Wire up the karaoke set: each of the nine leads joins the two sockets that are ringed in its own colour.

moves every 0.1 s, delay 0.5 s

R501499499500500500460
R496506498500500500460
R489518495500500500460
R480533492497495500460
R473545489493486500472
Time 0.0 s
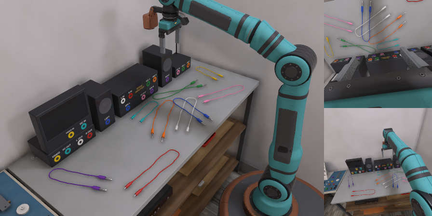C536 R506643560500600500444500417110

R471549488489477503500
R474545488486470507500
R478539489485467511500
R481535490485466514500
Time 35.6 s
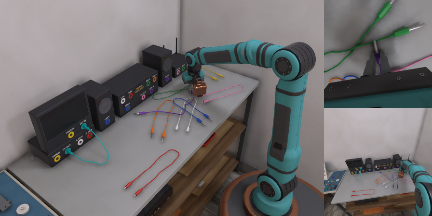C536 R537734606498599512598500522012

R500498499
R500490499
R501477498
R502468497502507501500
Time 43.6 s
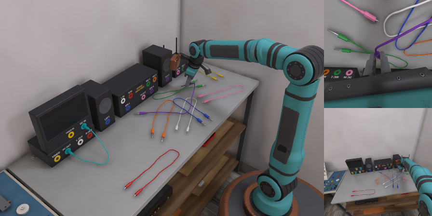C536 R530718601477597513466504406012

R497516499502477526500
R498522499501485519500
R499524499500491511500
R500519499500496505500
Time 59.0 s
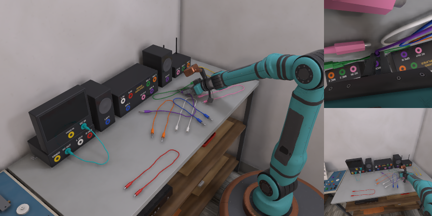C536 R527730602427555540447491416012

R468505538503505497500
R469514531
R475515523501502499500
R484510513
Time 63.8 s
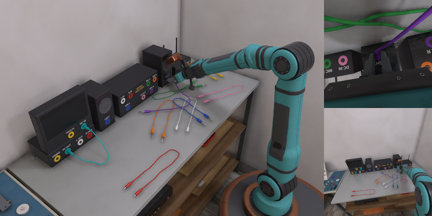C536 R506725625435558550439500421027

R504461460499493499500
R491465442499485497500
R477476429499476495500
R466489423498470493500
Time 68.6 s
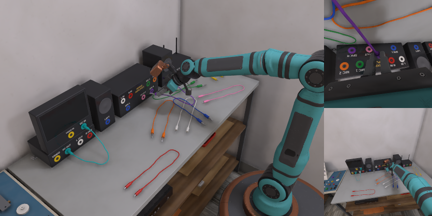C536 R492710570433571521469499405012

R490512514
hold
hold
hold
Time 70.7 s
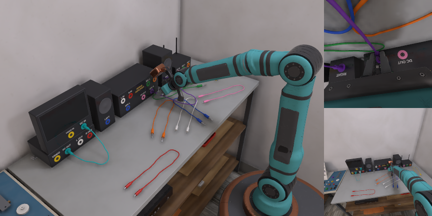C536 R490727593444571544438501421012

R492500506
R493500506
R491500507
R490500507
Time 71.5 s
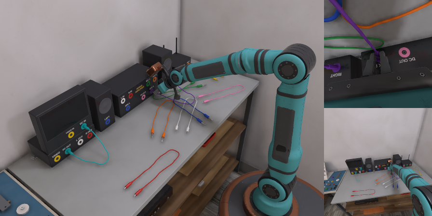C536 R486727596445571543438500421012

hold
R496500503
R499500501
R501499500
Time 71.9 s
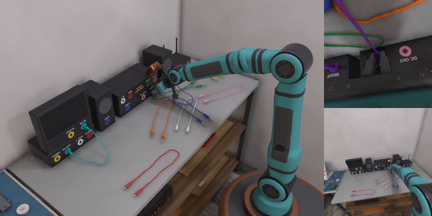C536 R484727597445571543438500421012

R502499499
hold
hold
R501498499500500500517
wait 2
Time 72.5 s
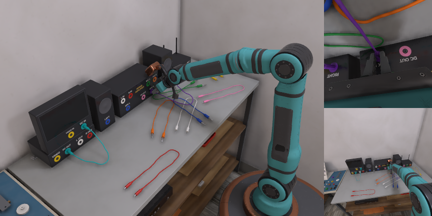C536 R484727597445571543438500421012

hold
R502497499
R506488495
R513478490500501500500
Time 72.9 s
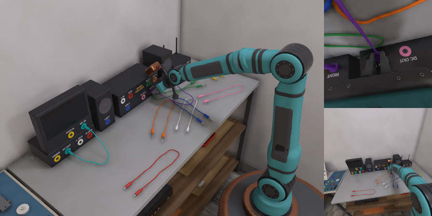C536 R484727597444571544438500421018

R524467480498501498500
R535463470495503495500
R545469459489505489500
R551478451483508484500
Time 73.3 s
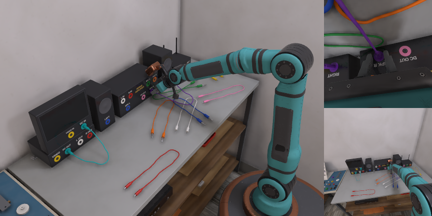C536 R485726597444571543438500421029

R555489446478510479500
R558496443475511476500
R560500442474512475500
R561501440473512475500
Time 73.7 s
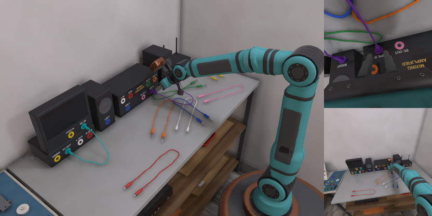C536 R492717590447574542437499422029

R561502440473512475500
R560504440474511475500
R555507445478509479500
R547509452484506485500
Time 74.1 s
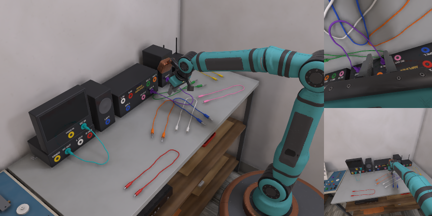C536 R510713573469591527429497430029

R535514465490504491500
R523518477494502495500
R512516487
hold
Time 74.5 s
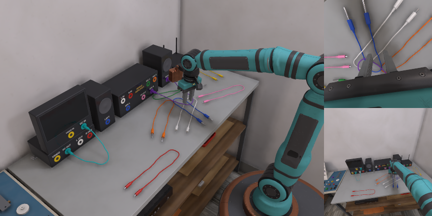C536 R529715554497600501419498441029

hold
hold
hold
R503508497500499500500
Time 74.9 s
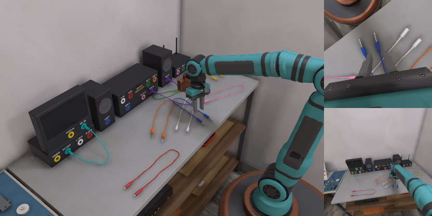C536 R540719543507599489416500445029

R504518495500498500500
R505526494500497500500
R504528494
R503525496
R502520498
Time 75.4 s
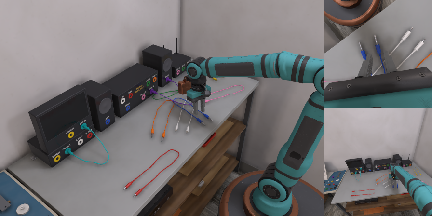C536 R541721542508599489416500445029

R501512499
hold
hold
hold
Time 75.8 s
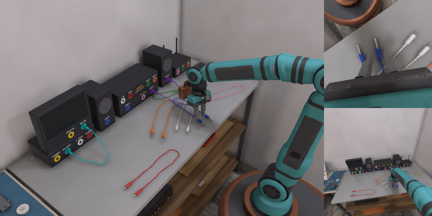C536 R542728540508599489418500443029

hold
R501499500500499500471
hold
hold
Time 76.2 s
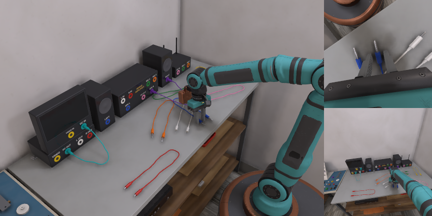C536 R542734540508599489418500443029

hold
hold
hold
R497485504
R492469509501500501500
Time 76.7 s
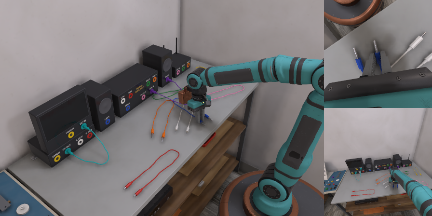C536 R542734540508599489418500442013

R486449513504500505500
R481435515507499509500
R478426515509497513500
R476422513510495514500
R474421512511493514500
R473420510511492513500
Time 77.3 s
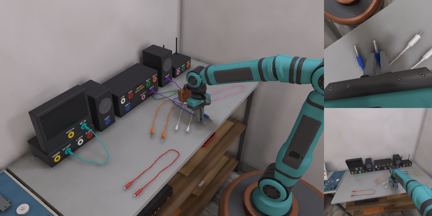C536 R541730541508599489419500442012

R473421509511490513500
R473421509511489513500
R473420508512487512500
R472420508513485511500
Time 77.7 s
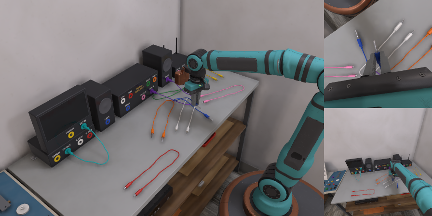C536 R534708546497600498420496440012

R472420507514484511500
R471420507515483510500
R471420506515482509500
R470420505516481509500
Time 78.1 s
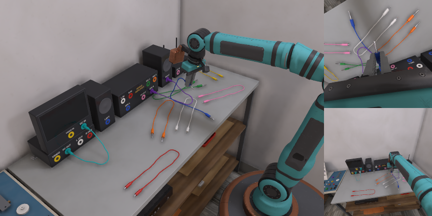C536 R525683550482598509428493431012

R469420503517480508500
R469420501517480508500
R468420499518480508500
R466422497518480507500
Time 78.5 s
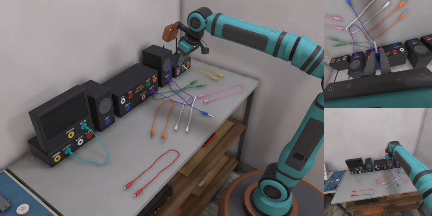C536 R516657553468593519442497419012

R463425489518479507500
R459432478518478506500
R456447462517476504500
R454463447516474502500
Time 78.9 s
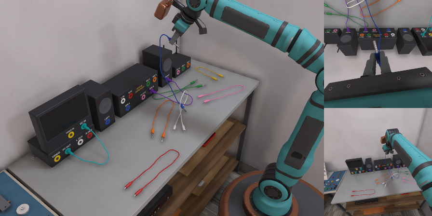C536 R506631554455585527460508409012

R455482435514472499500
R457496429513471497500
R459505426513471496500
R461509425513471495500
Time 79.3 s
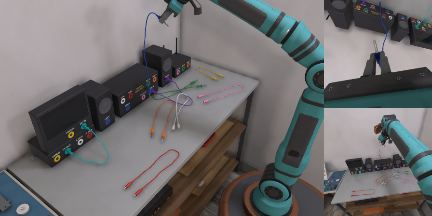C536 R495606551443576531481525405012

R461510424513471496500
R461511424513472496500
R461512424513472497500
R461512424513473497500
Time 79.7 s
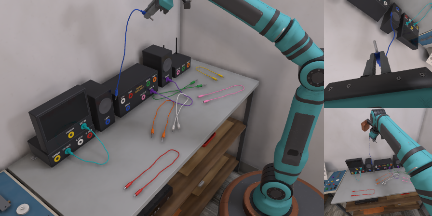C536 R480598533435571526509541409012

R462512424513473497500
R461512425513473498500
R462512425513474499500
R462512425513474500500
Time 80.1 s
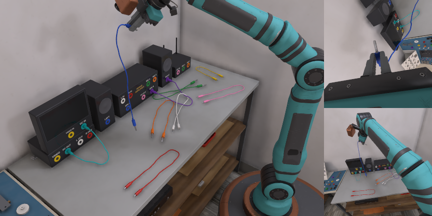C536 R467600509432572516538553424012

R462512425514475500500
R462512426514475500500
R461516428514476500500
R463523437513477500500
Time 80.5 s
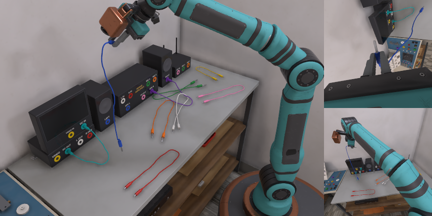C536 R454604485431572506560561448012

R472536468513482498500
R484546503514486495500
R498550537514491493500
R508549557514493492500
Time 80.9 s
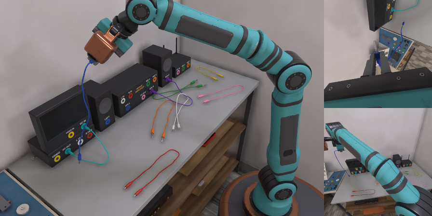C536 R441608461431572498571567477012

R514547566514495492500
R516546569514495492500
R517545569513495492500
R517544570512495491500
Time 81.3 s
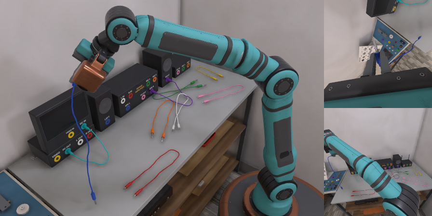C536 R430619447434575495575567504012

R517545570512495491500
R516545569511495490500
R516550565511495490500
R514555559509495489500
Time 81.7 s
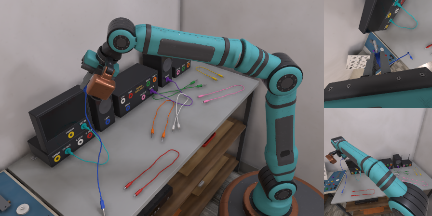C536 R433635467440580502579558520012

R512563550508494487500
R510569541506494486500
R507575530505493485500
R505577522504493485500
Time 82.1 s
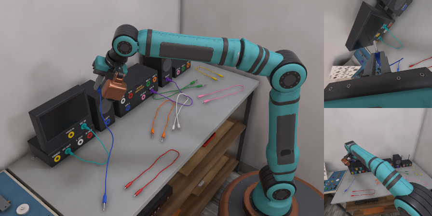C536 R438650489448585510582547532012

R504579514503492485500
R502580510501493485500
R502581508500494486500
R502580507499496486500
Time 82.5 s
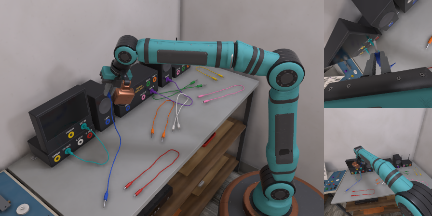C536 R441670507459590514585532542012

R502575506499497487500
R502568505499498488500
R502556503499499491500
R502544501
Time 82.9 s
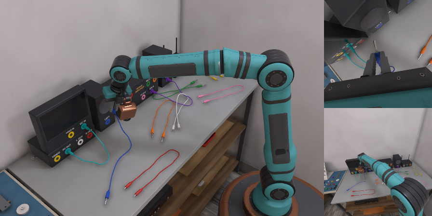C536 R442696513473595515585516550012

R502527500
hold
R501503500
hold
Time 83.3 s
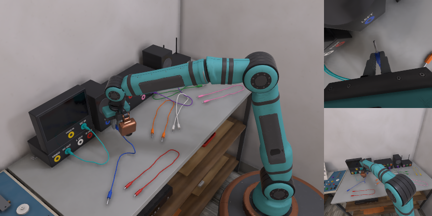C536 R442722515488598513585504553012

hold
hold
hold
R501499501
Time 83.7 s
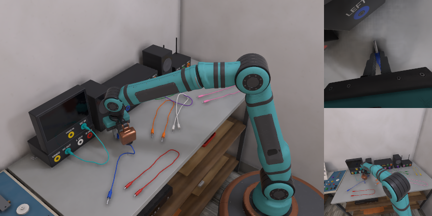C536 R443734515492599513585500553012

hold
hold
R501499501500500500517
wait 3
R502491500
R503477499
R504468498501506502500
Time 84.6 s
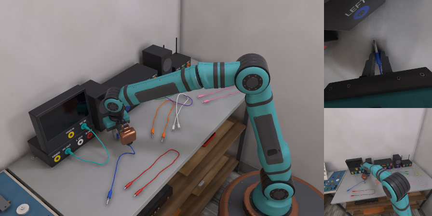C536 R443734515492599513585500553027

R505469496503517504500
R505476495505528507500
R504484496507535510500
R503489497507538512500
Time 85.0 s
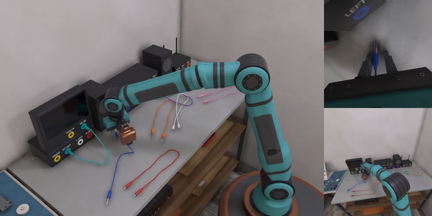C536 R443734516492599513585500553029

R503493497507539513500
R503494497506539514500
R504494497505538516500
R504494497505537518500
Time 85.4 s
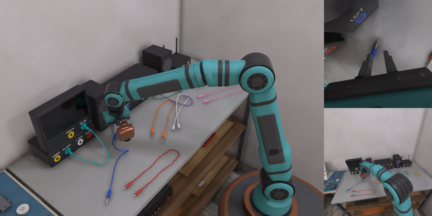C536 R444725514491598516591502540029

R504494497504537519500
R504495497503536520500
R504495497503536521500
R505495497502535522500
